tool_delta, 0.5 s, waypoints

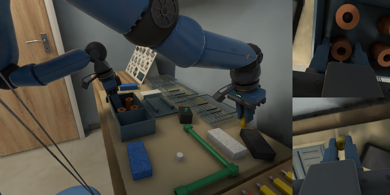R 341 285 442, 33 93 13, 37 0 -93, 16. L -130 291 571, 23 97 9, 36 0 -93, 42. Base. Camera 347, -1 42 91, 100 2 0

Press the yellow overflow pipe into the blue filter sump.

R508501479500500500484 L507500471500500500501 B500500500
